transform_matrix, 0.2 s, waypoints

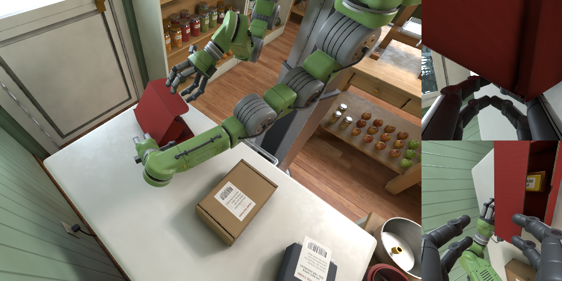R 510 35 1131, 75 12 -65, -64 -10 -76, 60, tips 19 -38 147, 18 38 147, -18 38 147, -18 -38 147. L 670 63 950, 10 -81 -58, -7 57 -82, 0, tips 18 6 146, 18 -7 146, -18 -8 146, -18 5 146. Base. Camera 656 572 1623, -27 -52 -81, -92 39 5
right matrix: 0.155 -0.639 0.753 0.510 -0.988 -0.103 0.115 0.035 0.004 -0.762 -0.648 1.131; gripper: 0.060; thumb: 0.019 -0.038 0.147; index: 0.018 0.038 0.147; middle: -0.018 0.038 0.147; ring: -0.018 -0.038 0.147
left matrix: -0.992 -0.074 0.100 0.670 -0.124 0.570 -0.812 0.063 0.003 -0.818 -0.575 0.950; gripper: 0.000; thumb: 0.018 0.006 0.146; index: 0.018 -0.007 0.146; middle: -0.018 -0.008 0.146; ring: -0.018 0.005 0.146
base: 0.000 0.000 0.000

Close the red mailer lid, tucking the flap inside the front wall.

right matrix: 0.155 -0.731 0.665 0.525 -0.988 -0.114 0.105 0.038 0.000 -0.673 -0.740 1.119; thumb: 0.019 -0.039 0.147
left matrix: -0.992 -0.073 0.100 0.670 -0.124 0.570 -0.812 0.063 0.003 -0.818 -0.575 0.950; thumb: 0.018 0.002 0.144; index: 0.018 -0.002 0.145; middle: -0.018 -0.004 0.144; ring: -0.018 0.001 0.144
